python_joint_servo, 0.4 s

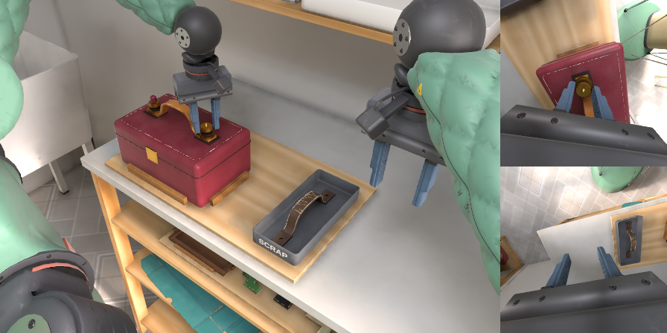R joints 123 73 -86 125 -60 113 -131, 503 -382 312, 0 0 -100, -16 99 0, 50. L joints 134 40 -114 131 119 -74 149, 522 85 172, 0 0 -100, -94 35 0, 32. Torso joints 476. Camera 61 -595 708, 51 59 -63, 75 -66 -1
right.servo_j([2.150, 1.274, -1.497, 2.180, -1.045, 1.967, -2.278])
right.gripper.move(0.050)
left.servo_j([2.338, 0.689, -1.993, 2.280, 2.084, -1.297, 2.603])
left.gripper.move(0.032)
torso.move(0.476)

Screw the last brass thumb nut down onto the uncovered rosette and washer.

right.servo_j([2.150, 1.274, -1.497, 2.181, -1.046, 1.966, -2.277])
left.servo_j([2.337, 0.689, -1.993, 2.281, 2.084, -1.299, 2.576])
left.gripper.move(0.000)
